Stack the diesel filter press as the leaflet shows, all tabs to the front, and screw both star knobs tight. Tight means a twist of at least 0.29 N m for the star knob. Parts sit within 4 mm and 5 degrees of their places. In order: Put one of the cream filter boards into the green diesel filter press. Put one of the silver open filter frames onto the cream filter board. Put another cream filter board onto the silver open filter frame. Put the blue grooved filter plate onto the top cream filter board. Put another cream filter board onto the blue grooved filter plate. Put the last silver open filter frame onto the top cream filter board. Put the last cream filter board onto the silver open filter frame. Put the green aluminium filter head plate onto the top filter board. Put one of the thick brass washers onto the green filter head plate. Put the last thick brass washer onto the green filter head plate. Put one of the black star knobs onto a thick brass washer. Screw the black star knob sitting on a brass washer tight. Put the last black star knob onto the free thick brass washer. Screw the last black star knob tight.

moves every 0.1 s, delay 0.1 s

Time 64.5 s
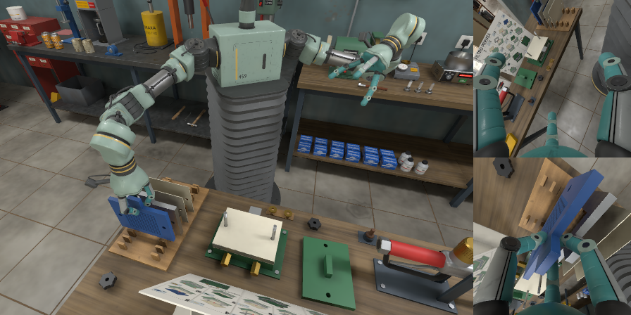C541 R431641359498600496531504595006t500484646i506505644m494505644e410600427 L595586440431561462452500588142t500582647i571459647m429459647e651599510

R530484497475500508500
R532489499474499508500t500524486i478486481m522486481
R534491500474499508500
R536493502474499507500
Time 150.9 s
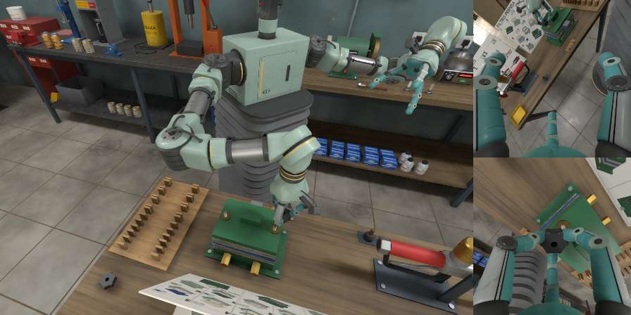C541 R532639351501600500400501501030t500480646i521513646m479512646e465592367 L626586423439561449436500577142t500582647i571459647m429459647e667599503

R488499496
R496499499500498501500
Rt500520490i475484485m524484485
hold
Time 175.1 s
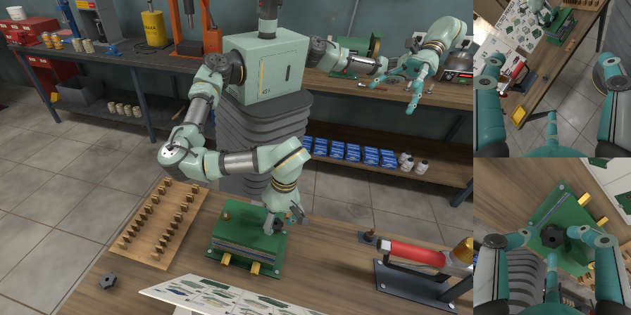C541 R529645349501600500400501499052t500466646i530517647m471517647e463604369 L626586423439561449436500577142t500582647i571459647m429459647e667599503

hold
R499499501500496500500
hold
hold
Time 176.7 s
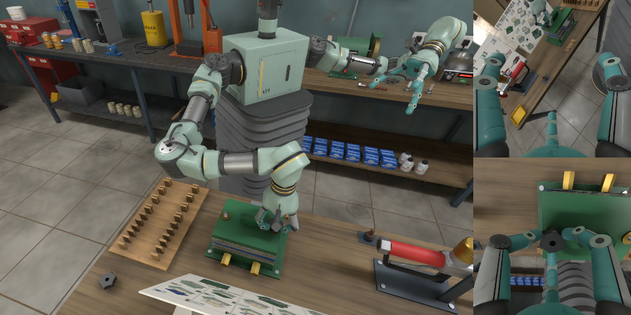C541 R528648349500600500436500577038t500474645i523512645m476514646e462601369 L626586423439561449436500577142t500582647i571459647m429459647e667599503

R500501501500580500500
R500501501500580500500
R500501501500580499500
R500501501500580499500i472488485
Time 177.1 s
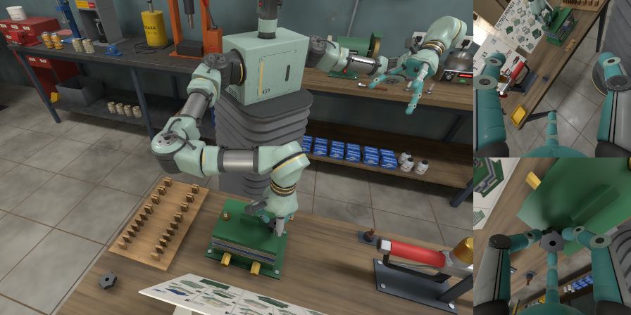C541 R528648349500600500516500599037t500474645i524512645m476514645e461596368 L626586423439561449436500577142t500582647i571459647m429459647e667599503

R500501501500579499500
R500501501500579500500
R500500500501579500500t500516493i477488487m523488487
R500499500500580500500
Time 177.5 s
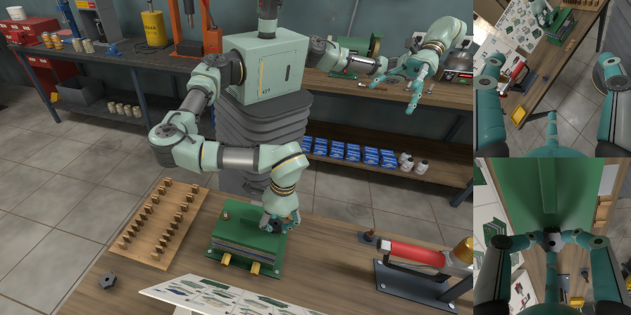C541 R528649349500600500584500554030t500477644i519512644m479510644e460591368 L626586423439561449436500577142t500582647i571459647m429459647e667599503

R500499500500580499500e501489499
R500500500500580499500
R500500500500579499500
R500500500500579500500
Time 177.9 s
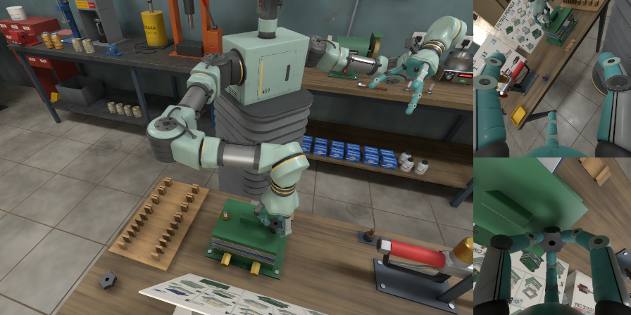C541 R528649349500600500596500473030t500477644i520512644m479510644e460586367 L626586423439561449436500577142t500582647i571459647m429459647e667599503

R500500500500579500500
R500500500500580500500m523489488
R500500500500580499500
R500500500500580499500
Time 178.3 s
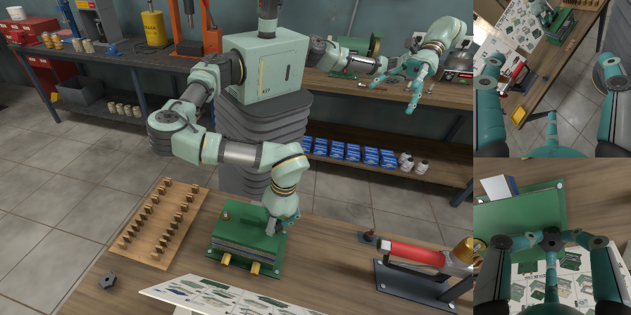C541 R528649349500600500544500410030t500477644i519512644m479510644e461582367 L626586423439561449436500577142t500582647i571459647m429459647e667599503

R500500500500579499500i478488488m524490488
R500500500500579499500
R500500500500580499500
R500500500500576500500
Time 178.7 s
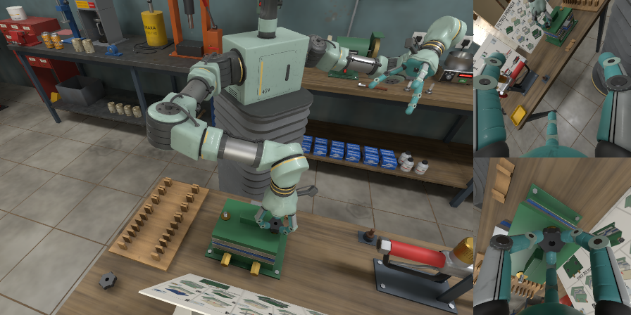C541 R528649349500600500462500408030t500477644i519512644m479510644e461577367 L626586423439561449436500577142t500582647i571459647m429459647e667599503

R500500500500556500500
R500500500500533500500
Ri478487487m525490487
hold
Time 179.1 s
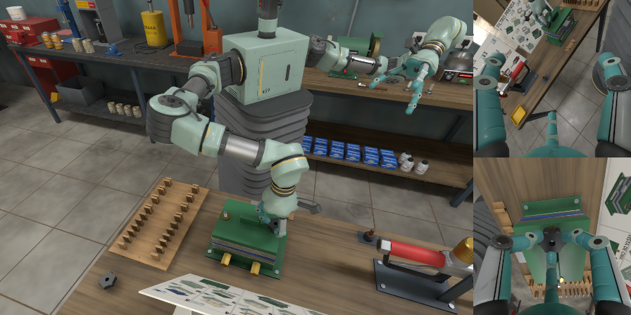C541 R528649349500600500418500443030t500477644i519512644m479511644e462572367 L626586423439561449436500577142t500582647i571459647m429459647e667599503

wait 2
R500499500t500512495i483490491m519492491
R500498500t500504499i494496498m507497498
R500494500t500499500i501500500m499500500
R500490500499496500500t500498500i501501500m498501500
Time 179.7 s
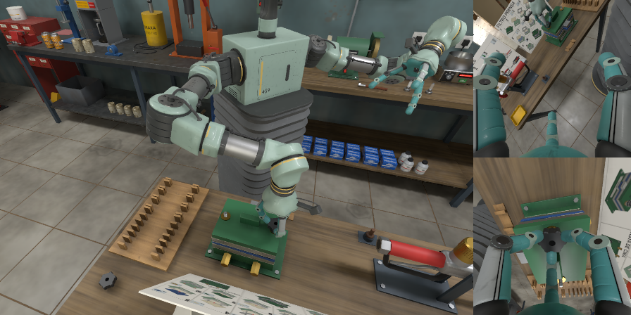C541 R528648349500600500416500445032t500476645i520512645m478511645e462572367 L626586423439561449436500577142t500582647i571459647m429459647e667599503

R500488500499476500500t500497500i502502500m498501500
R500487500499453500500t500497500i503502500m498502500
R499492501500433500500t500494501i506503501m496504501
R499495501500423500500t500494501i506503501m495504501
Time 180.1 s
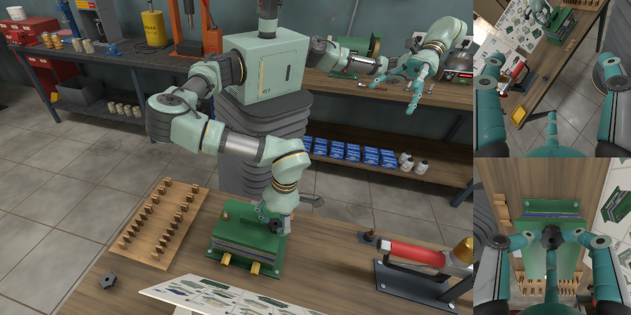C541 R529646349500600499434500425039t500473645i523514645m475513645e462572367 L626586423439561449436500577142t500582647i571459647m429459647e667599503

R498498501500420500500t500495501i505502501m496503501
R498499501500419500500t500497501i504502501
R499499501500419500500t500498501
R499499501500419500500
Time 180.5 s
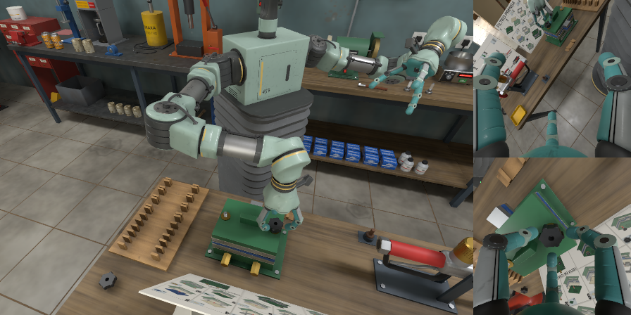C541 R529645349500600500513500401051t500467646i529517646m471517646e461576367 L626586423439561449436500577142t500582647i571459647m429459647e667599504

R500499501500419500500m499501500
R499499501500419500500e502521500 Le500500497
R499499501499418500500
R499499501499418500500
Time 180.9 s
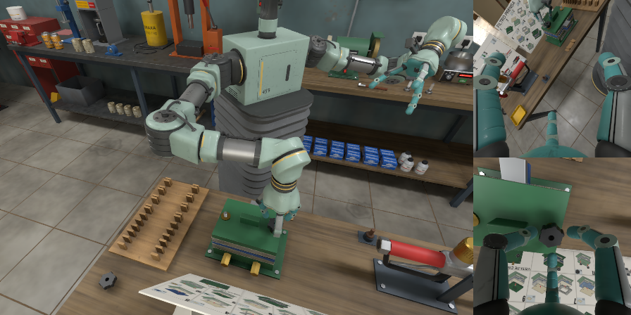C541 R529645349501600500584500446052t500466647i530517647m470517646e460581367 L626586423439561449436500577142t500582647i571459647m429459647e667599503

R499499501499418500500
R499499501499419501500
R499499501500419501500
R499499501500419501500
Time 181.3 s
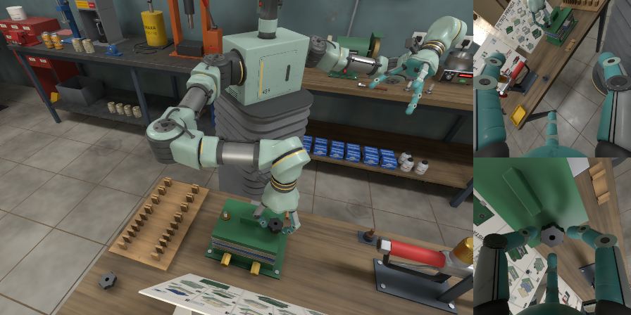C541 R528645349500600500595500531053t500466647i530517647m470518646e460587367 L626586423439561449436500577142t500582647i571459647m429459647e667599503

R499499501500419500500e505521501
R499499501500419500500
R499499501500419500500
R499499501499419500500
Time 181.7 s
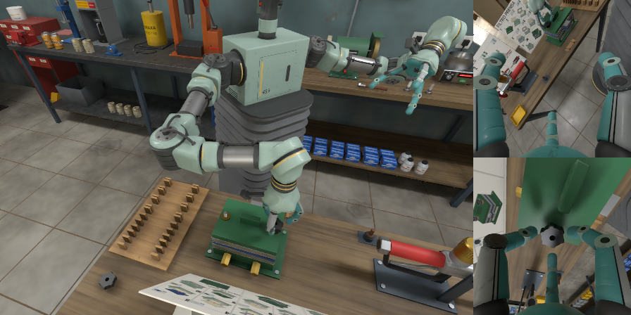C541 R528645349500600500538500592053t500466647i530517647m470518646e461593368 L626586423439561449436500577142t500582647i571459647m429459647e667599503

R499499501499419500500
R499499501499418500500e508523503
R500501501500418500500
R500503501500422500500
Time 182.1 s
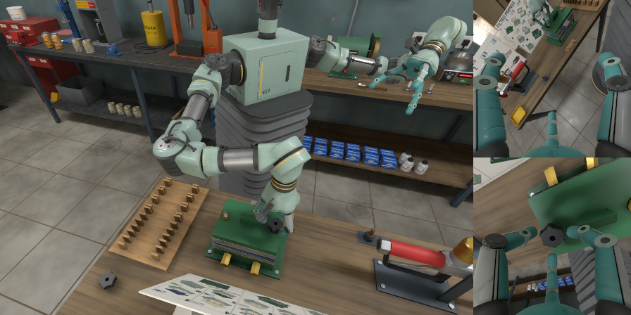C541 R528645349500600500453500588053t500466647i530517647m470518646e462599368 L626586423439561449436500577142t500582647i571459647m429459647e667599503

R499504500500443500500
hold
hold
R499499501500496500500
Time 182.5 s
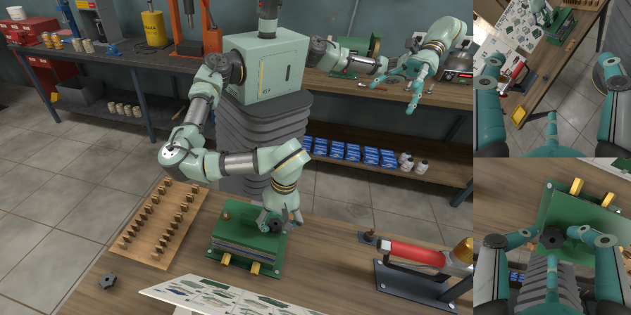C541 R529646349500600500412500547053t500466647i530517647m470518646e463605370 L626586423439561449436500577142t500582647i571459647m429459647e667599503

hold
hold
R499503501t500504500i497498500m503498500
R499507501t500512500i490494500m509494500
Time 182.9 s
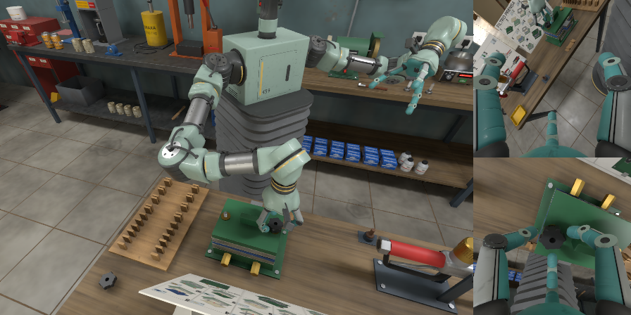C541 R529646349500600500411500545052t500466647i530517647m470518646e463605370 L626586423439561449436500577142t500582647i571459647m429459647e667599503

R499508501t500512500i490494500m509494500
R499505501500504500500t500511500i489494500m510494500
R499502501500523500500t500499500i495497500m504498500
R499501501500545500500t500505498i494496497m505496498e499493498
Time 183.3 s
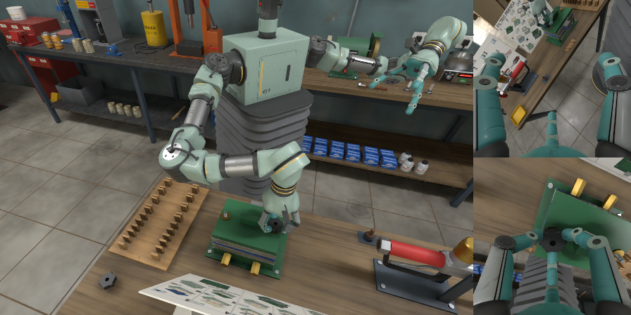C541 R529648349500600500412500547033t500476647i521512648m478513647e463607370 L626586423439561449436500577142t500582647i571459647m429459647e667599503

R499501501500563500500t500515493i482490490m516489491
R500501500500572500500t500524488i473486483m525484484
R500500501500575500500t500524488i471485482m526483483
R499500501500576500500
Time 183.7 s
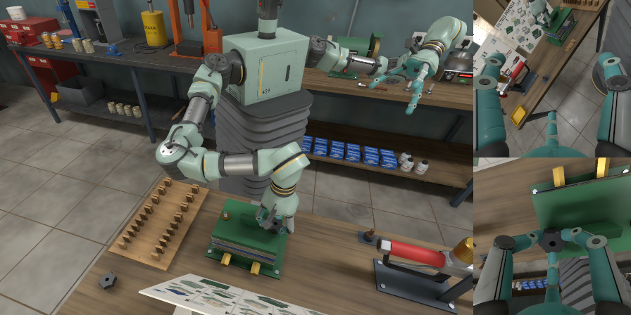C541 R528649349500600500456500590030t500478646i520511646m481513646e462603369 L626586423439561449436500577142t500582647i571459647m429459647e667599503

R499499501500576499500i471485482m524482484e499485497
R500499501500576499500
R500499501500576499500i471486482
R500499501500577500500
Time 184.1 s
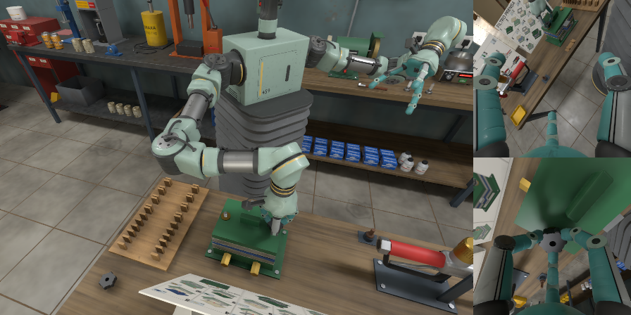C541 R528649349500600500535500594030t500478646i521510646m481513645e461598368 L626586423439561449436500577142t500582647i571459647m429459647e667599503

R500499501500577500500
R500499501500575500500i469488482m521480485
R499499502500567499500i467490481m519478485
R499499503500558499500i465493481m515476486e501493499
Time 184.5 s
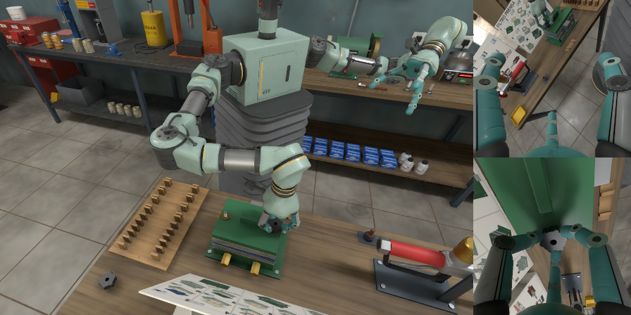C541 R529649348499600499591501541030t500477646i525506646m487516645e461592368 L626586423439561449436500577142t500582647i571459647m429459647e667599503

R499499504500551499500i463495481m513475486
R500499504500546499500t501523488i462496481m512473486
R500499504500538499500
R501499504500530499500t501523488i461498481m510470486
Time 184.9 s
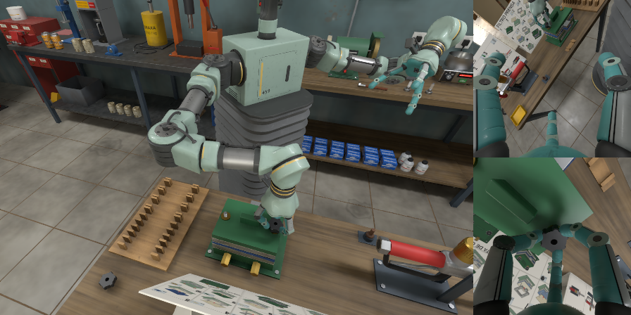C541 R528649348499600499600501490032t500477646i527505646m489518644e460589367 L626586423439561449436500577142t500582647i571459647m429459647e667599503

R500498502500494500500t501524488i460499480m509467485
Rt501524488i459500480m507466485
Rt502524488i458501480m507465485
Rt502523488
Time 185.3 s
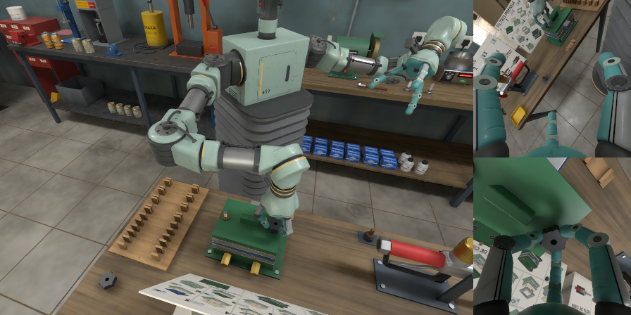C541 R528649348499600500600501491030t500477646i525507646m486516645e460589367 L626586423439561449436500577142t500582647i571459647m429459647e667599503

Rt502523488
R499498501500504500500t502524488i460499480
R499498501500509500500t502523488i460500480
R499498501499514500500t502523488
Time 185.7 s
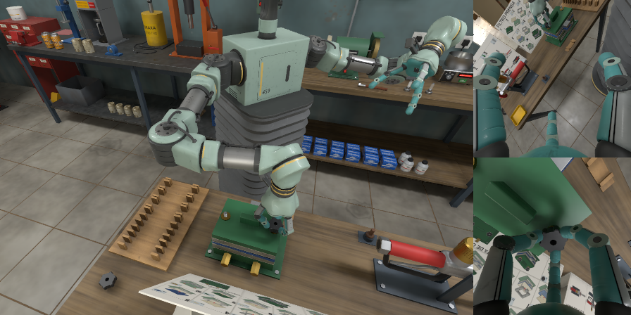C541 R528649348499600500600501493030t500477646i524508646m485515645e460589367 L626586423439561449436500577142t500582647i571459647m429459647e667599503

R499498501499518500500t502523488
R500498501499519500500t502524488i459501479
R499499501500498500500t502524488
Rt502524488
